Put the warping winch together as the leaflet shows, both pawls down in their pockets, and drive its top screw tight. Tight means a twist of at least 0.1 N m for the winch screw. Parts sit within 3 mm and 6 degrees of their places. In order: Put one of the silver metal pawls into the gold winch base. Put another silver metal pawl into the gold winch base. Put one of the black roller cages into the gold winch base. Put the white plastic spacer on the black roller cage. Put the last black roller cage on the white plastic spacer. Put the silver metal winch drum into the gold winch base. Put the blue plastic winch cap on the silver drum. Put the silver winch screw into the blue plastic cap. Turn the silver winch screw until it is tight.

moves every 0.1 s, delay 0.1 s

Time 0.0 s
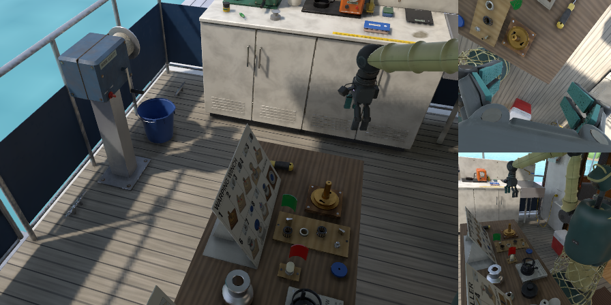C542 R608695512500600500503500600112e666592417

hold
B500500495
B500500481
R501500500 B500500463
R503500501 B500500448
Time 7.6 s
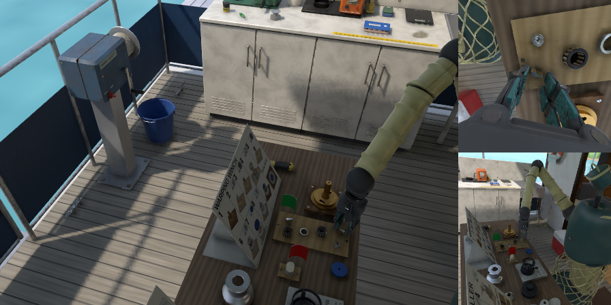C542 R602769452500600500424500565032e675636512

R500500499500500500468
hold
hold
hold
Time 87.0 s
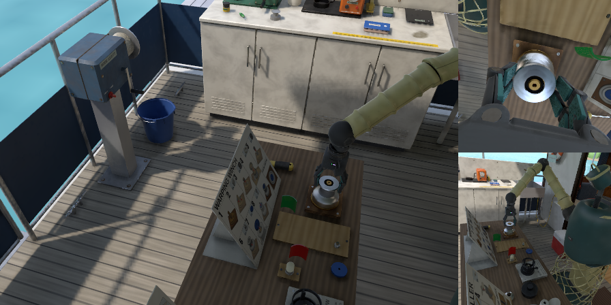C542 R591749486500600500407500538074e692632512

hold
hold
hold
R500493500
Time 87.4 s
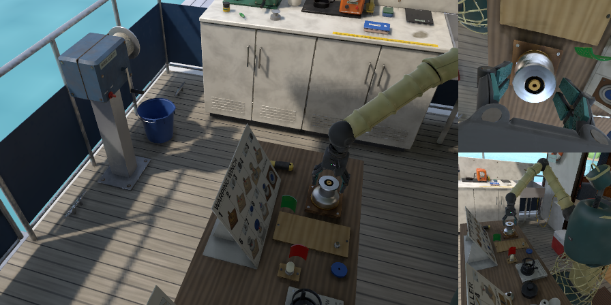C542 R591749486500600500407500538088e692632512

R500484500
R500479497
R500481494500499500476
R499487483
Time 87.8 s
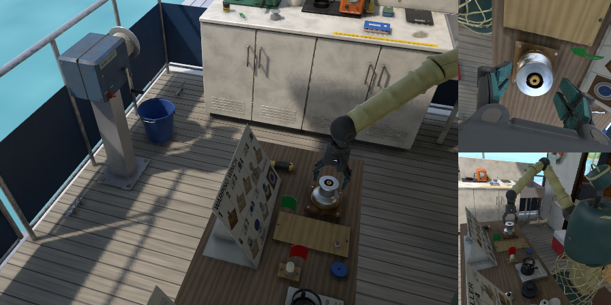C542 R591742485500600500407500537085e696629511

R499495467500498500500e491491490
R499503451500497500500e481489485
R499509441500497500500e473486479
R498513437500496500500e467486475
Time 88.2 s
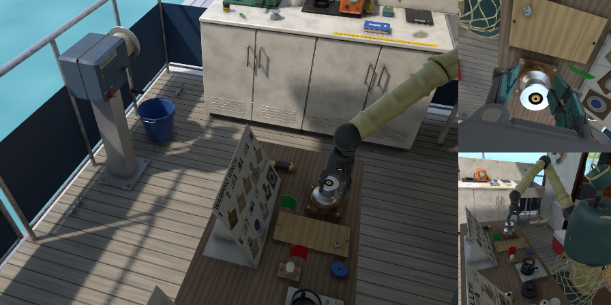C542 R591743466500600501406500534064e688624504

R499514435499495500500
R499515435499495500500
R499515435499495500500
R499516435499495500500e459492467
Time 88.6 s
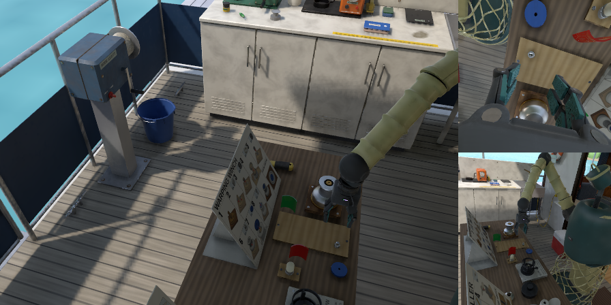C542 R591749439500600501404500527064e672617489

R499518437499496500500e458495465
R499521447499497500500
R499523458499497500500
R500520473
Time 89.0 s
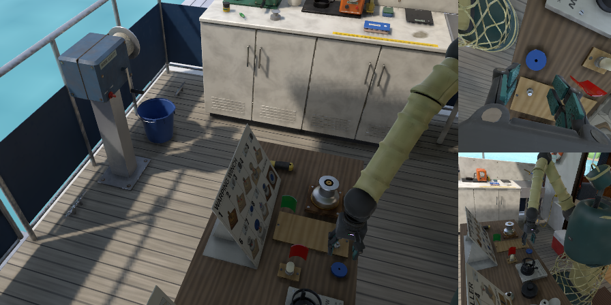C542 R591757418500600501402500522064e658616476

R500515487
R500509496
R500505500
R499502500
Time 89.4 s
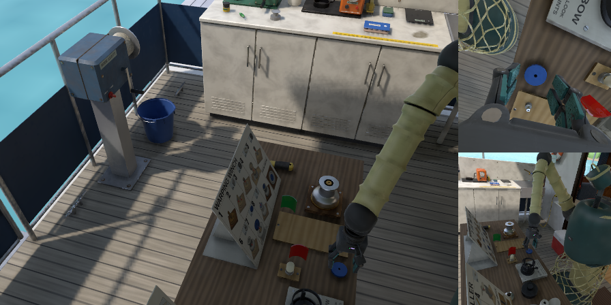C542 R591763412500600501402500521064e650616469

hold
R500500500
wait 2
R500500499500499500500
hold
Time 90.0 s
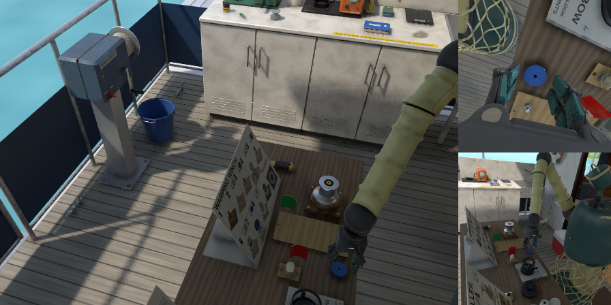C542 R591763412500600500402500521064e650617469

R500503500
R499511502
R498519502
R498521501
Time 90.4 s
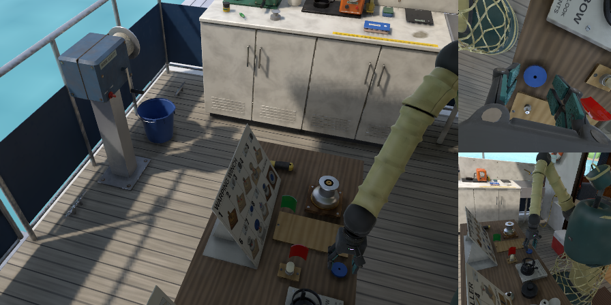C542 R591765413500600500402500520064e648617469

R500518500
R501510500e493504499
hold
R500500500
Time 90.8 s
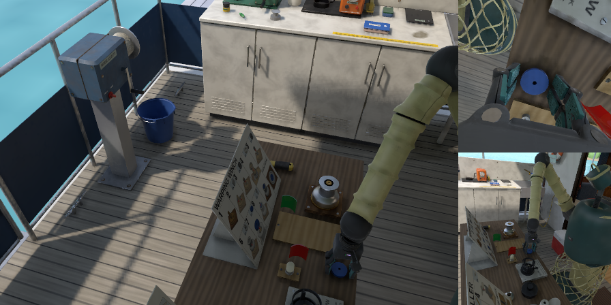C542 R591772413500600500402500520064e643620466

R500499499500500500460
R500499499500500500460
R500500500500500500460
R500500500500500500490
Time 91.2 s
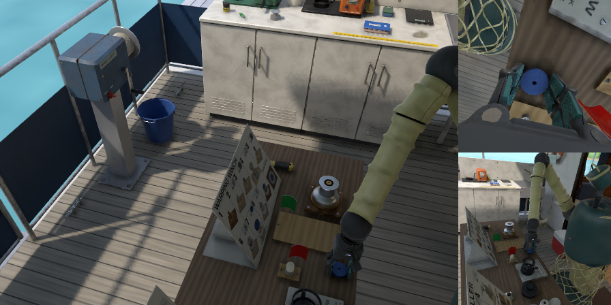C542 R591772413500600500402500520049e643620466

R500500500500500500490
R500500500500500500490
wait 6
R500501500
hold
hold
R500493500
R500483502
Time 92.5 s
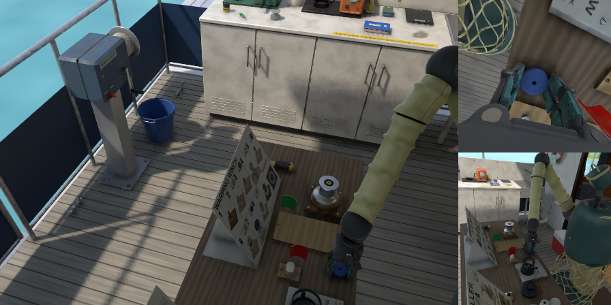C542 R591772413500600500402500520048e643620466

R500473510
R500467520
R501466538
R502467553e549504548
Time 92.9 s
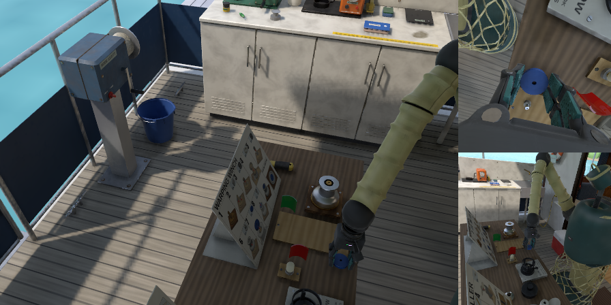C542 R590760419500600500402500520048e658617478

R502472562e550509549
R502477566e548512543
R501478566e546513538
R502478566e544513533
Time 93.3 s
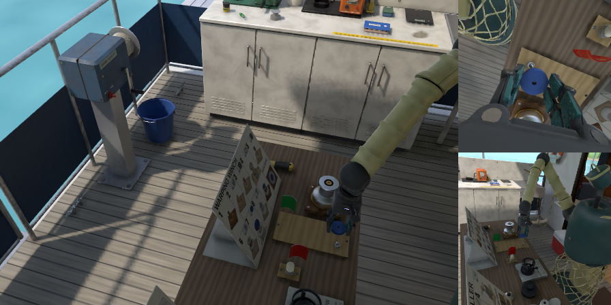C542 R591748446500600499402500520048e679623499

R502479567e541514529
R501481566e537516526
R501487559e528515521
R501496549e519513516
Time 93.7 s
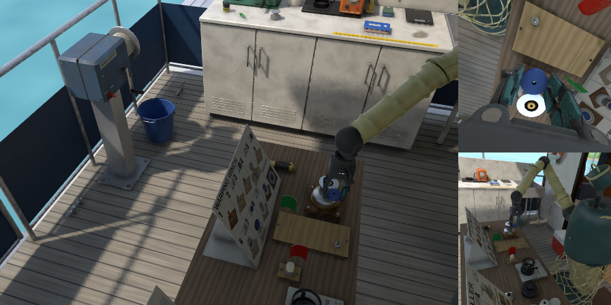C542 R591740471500600499402500520048e692628509

R500504532
R500509516
R500509505
R500505500
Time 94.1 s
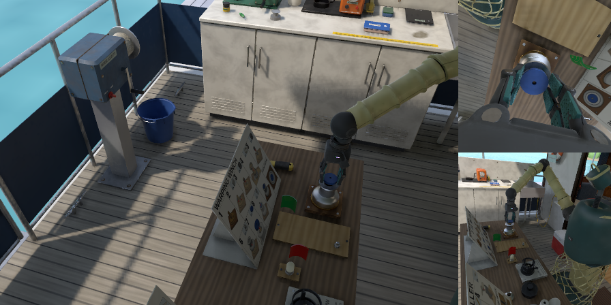C542 R591741486500600500402500520048e697633514

hold
hold
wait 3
R499501500
R499502500
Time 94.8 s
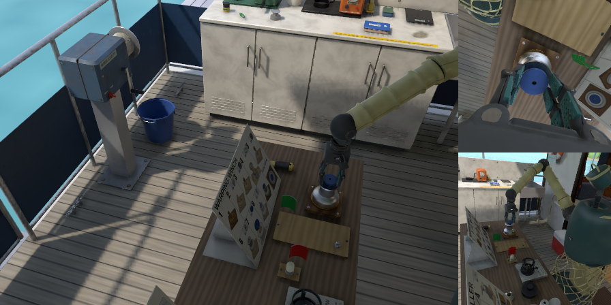C542 R591742486500600500402500520048e696633514

R500503499
R500504499
R500505499
R500505500
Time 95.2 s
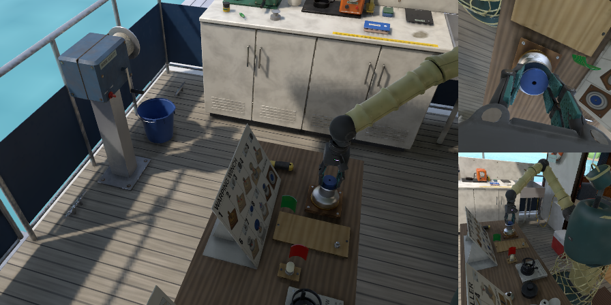C542 R591744486500600500402500520048e695633514

R500505500
R500504500
R500500500
hold
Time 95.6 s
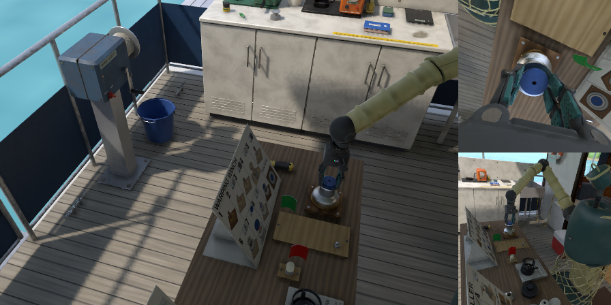C542 R591745486500600500402500520048e695633514

hold
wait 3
R500500500500500500516
hold
hold
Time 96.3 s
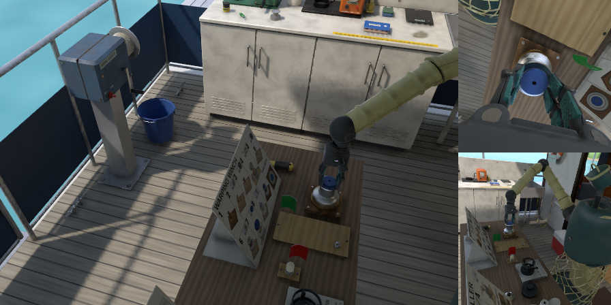C542 R591745486500600500402500520057e695633514

hold
R500497499
R500490499500499500500
R500484496500497500472
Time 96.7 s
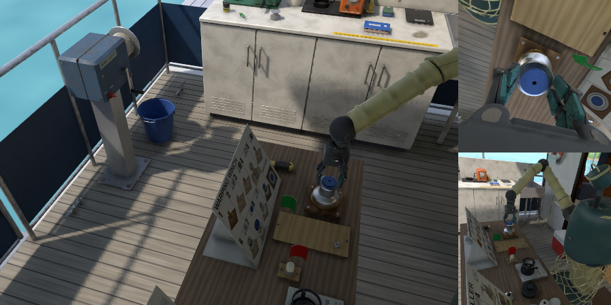C542 R591744486500600500402500520065e695633514

R501482485500494500500
R502487471500490500500
R502500456500484500500e489495494
R503512445500477500500e479498495
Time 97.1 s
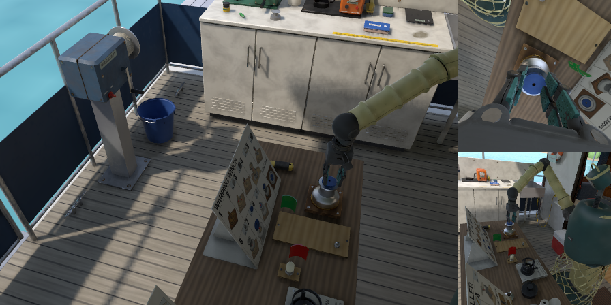C542 R592738480500600500401500511036e697631512

R504521440500473500500e470500494
R504525438500471500500
R503528439499471500500
R503530443499473500500
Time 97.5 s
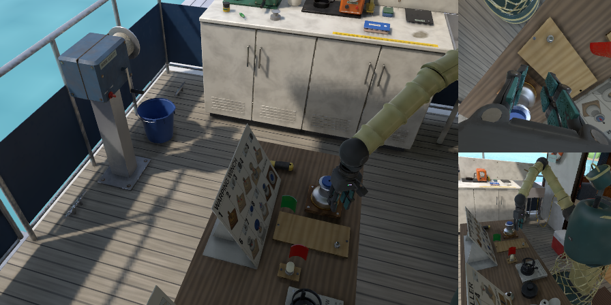C542 R594746455500600501404500474037e684629508

R503530454499479501500e460505489
R503528466499485501500
R502521482498491500500
R500514492498496500500
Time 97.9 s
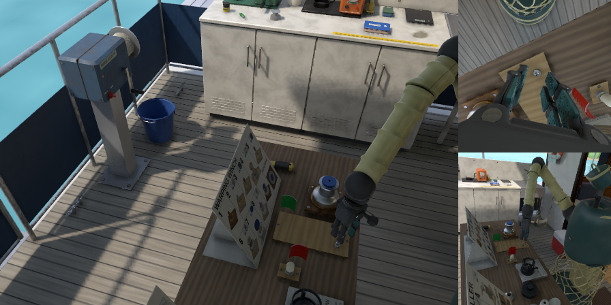C542 R595759434500600501418501443037e665631501

R500508498
R500504500500499500500
hold
hold
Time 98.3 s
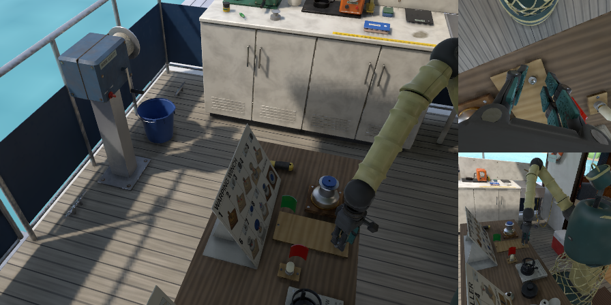C542 R595762433500600500419500441037e663631501

hold
hold
hold
R500506499500500500488
R501512499
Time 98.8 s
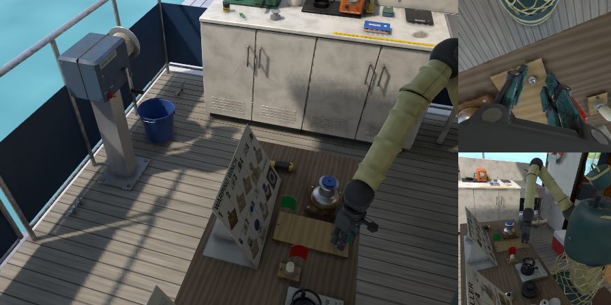C542 R595762433500600500419500441037e663632501

R500513499
R500511499
hold
R500502500
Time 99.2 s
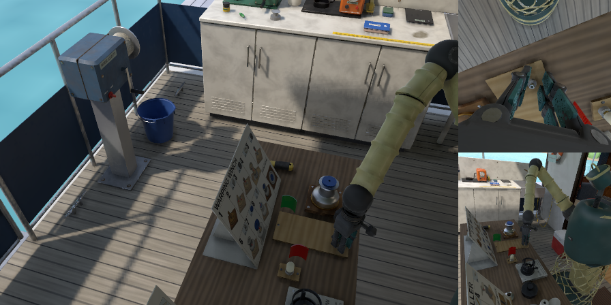C542 R596768433500600500419500441025e659633500

R500500500
R500500500500500500476
hold
hold
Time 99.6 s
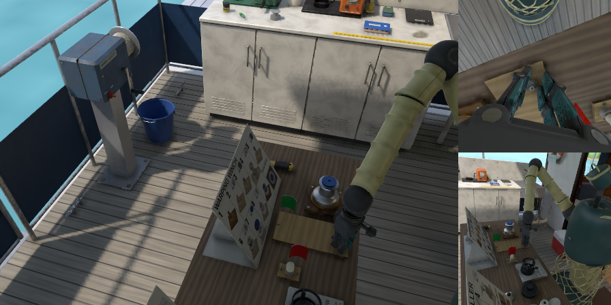C542 R595768433500600500419500441010e659633500

hold
hold
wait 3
R500489500
R500478500e517496505
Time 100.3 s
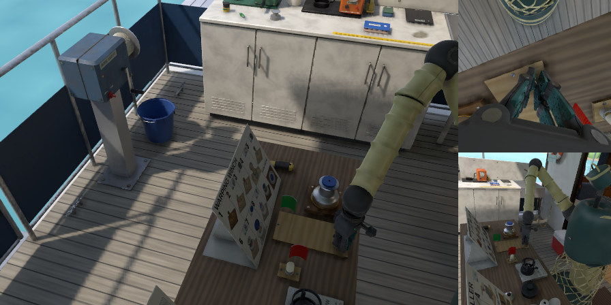C542 R595767433500600500419500441009e660632500

R501474500e518496506
R500476501500498500500
R499474509500494500500
R500469520500489500500
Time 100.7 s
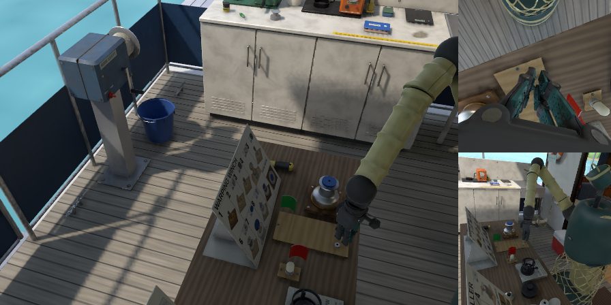C542 R595755435500600500422500438009e669631504

R501466536500481500500
R501468549500475500500e546526538
R500473558501471500500e545533539
R500477561501469500500e541534534
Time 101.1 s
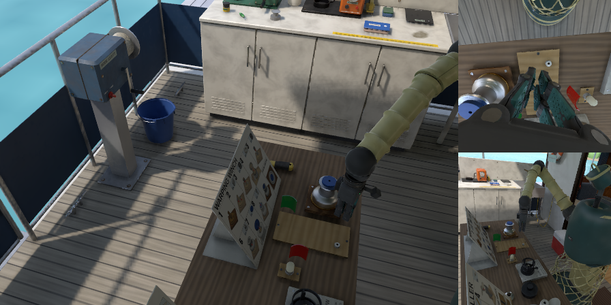C542 R595743451499600499443499418009e683637515

R500480561501469499500e537533529
R500483560502472500500e532531524
R500491553502478500500e524526518
R500499542501484500500e516520513
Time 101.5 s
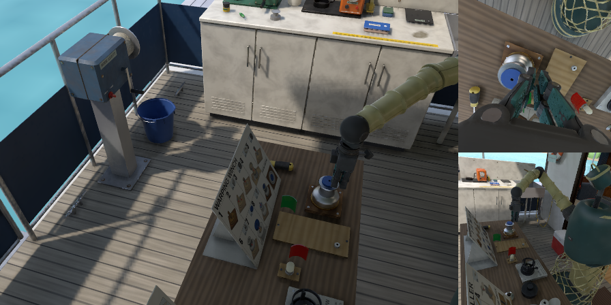C542 R595734477499600499482499402009e700652529

R500506525501490499500e507513507
R500509510501495500500e501507503
R499508502e498503501
R499504500501499500500e498501501
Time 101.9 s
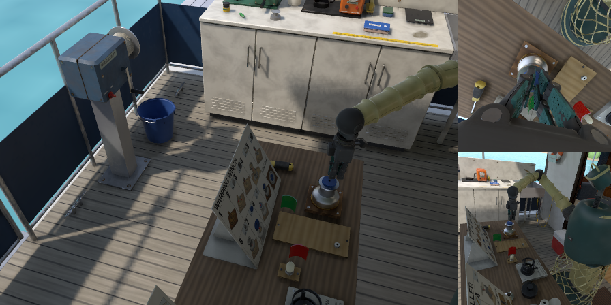C542 R595737486500600499495499400009e705659533

hold
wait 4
R500501500
R501501500
R501503499
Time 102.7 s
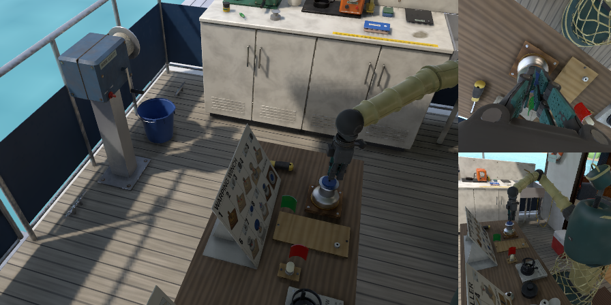C542 R595738486500600500496500400009e704659533

R500504499
R500505500
R500505500
R500506500
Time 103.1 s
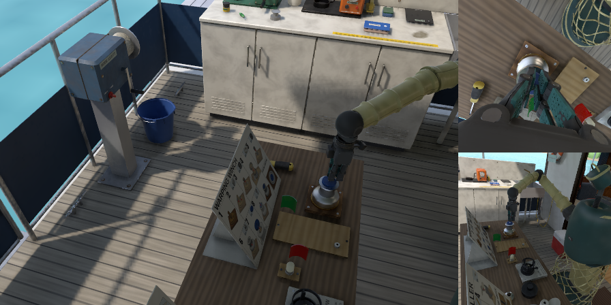C542 R595739486500600500496500400009e704660533

R500505499
R500505499
R500504500
R500499499
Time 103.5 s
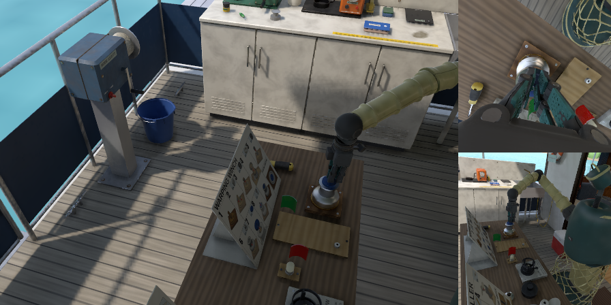C542 R595741486500600500496500400009e704660534

hold
hold
hold
hold
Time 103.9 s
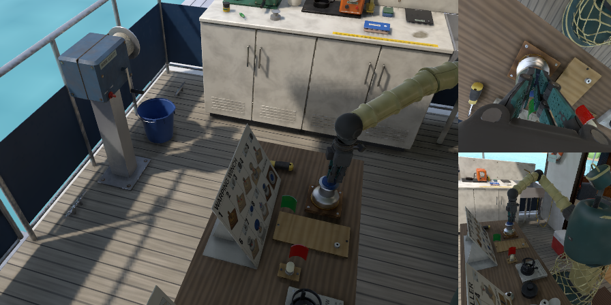C542 R595741486500600500495500400009e703660534

hold
R501500499500500500514
R501500499500500500510
hold
hold
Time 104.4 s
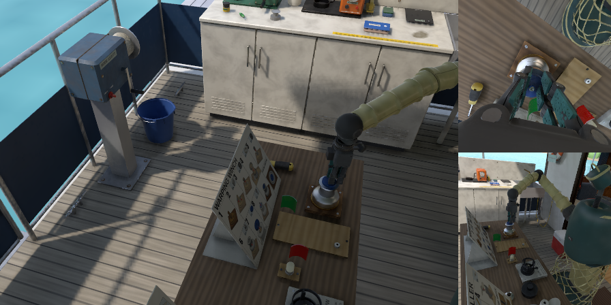C542 R595741486500600500495500400020e704660534

hold
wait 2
R499501500
R500503500
R500504500
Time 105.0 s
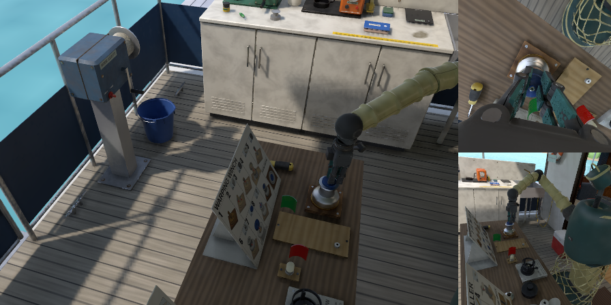C542 R595742486500600500495500400020e703660534

R500504499
hold
R500500499
R500500500
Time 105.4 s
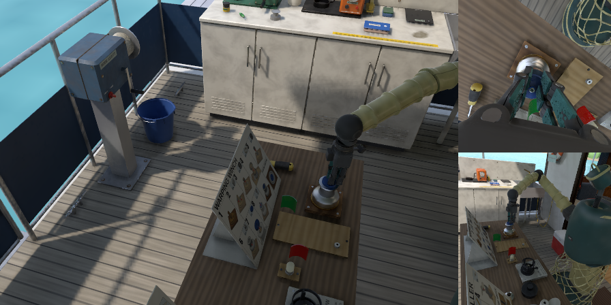C542 R595743486500600500495500400020e703660534

hold
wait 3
R500499499500500500490
R500499499500502500490
R499499498500512500482
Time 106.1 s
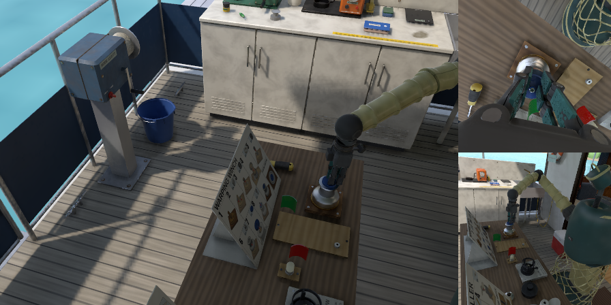C542 R595743486500600500495500400018e703660534

R499499496500523500500
R498499495500536500500
R497499494500546500500e495483490
R496499494500551500500e493481488
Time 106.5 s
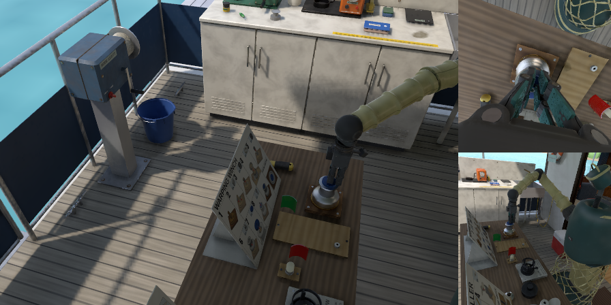C542 R595742485500600500464500407010e703656531

R495500495500553500500e492478486
R494499496500554500500
R493499498500554500500
R493499499500554500500e490474480
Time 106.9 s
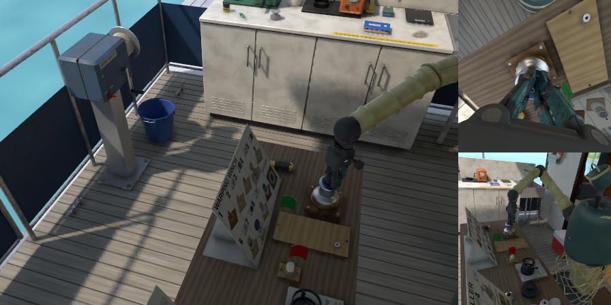C542 R593743483500600500409500460010e699646525

R493499501500555500500e490474479
R494499502500556500500e490472476
R494499504500556500500e489471473
R495499505500556499500e488470470
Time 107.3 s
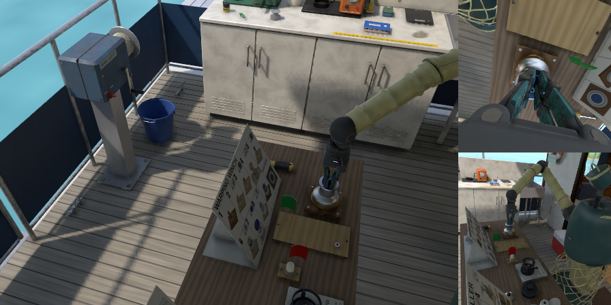C542 R590743482500600499408500539010e695635516

R497499506500556499500e487470467
R498499507501556499500e487470465
R500499507501556499500e486470462
R501499507501556499500e485471460
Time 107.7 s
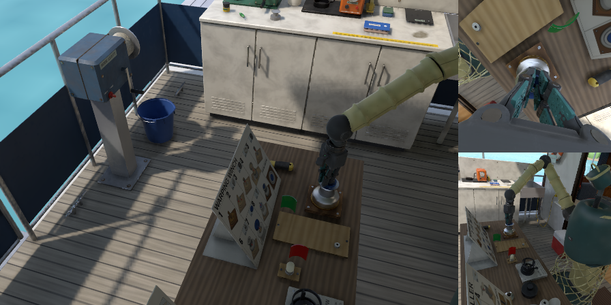C542 R587743485499600499468501595010e690623503

R503499507500557498500
R504499506500556498500
R506499505500556498500e482475454
R507499504501556499500e482478453
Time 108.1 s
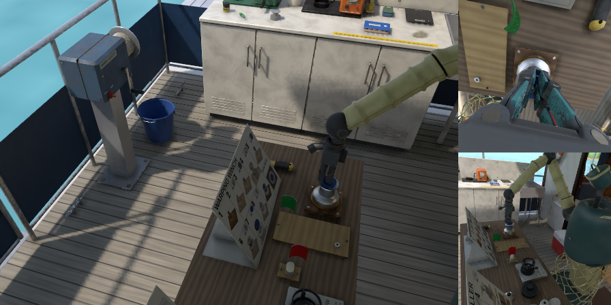C542 R588743488499600499549502587010e684612487

R508499503501556498500e480480452
R509499502500556498500
R509499500500555498500
R508499498500555499500
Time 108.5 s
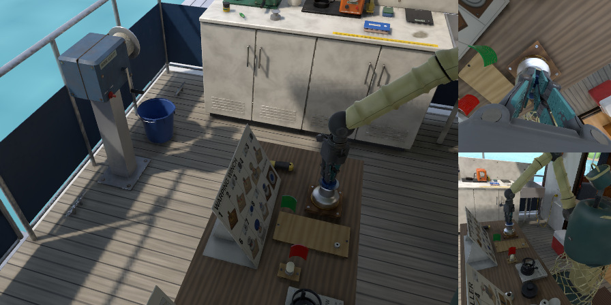C542 R590743490499600499598501521010e677604467

R508498497500556499500e476492450
R507498496500549499500e479495457
R505498496500537499500e483498466
R503498497499522499500
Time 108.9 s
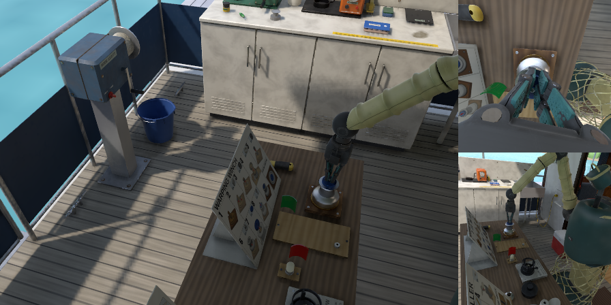C542 R594743489499600500579501439010e666600444

R501498499499509499500
hold
R500498499500500500500
R500498499500500500514
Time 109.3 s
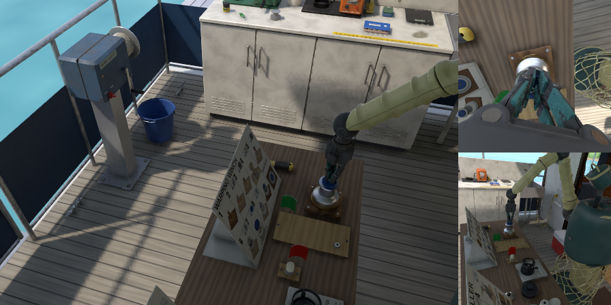C542 R594743489500600500570500429010e665600441

R500498499500500500510
hold
hold
hold
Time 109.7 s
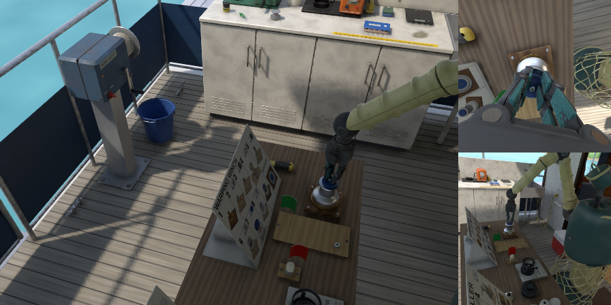C542 R594742489500600500570500429020e665600441

R500500501500492500500
R498499501500481500500
R496499503500466500500
R495499503500452500500e522504542
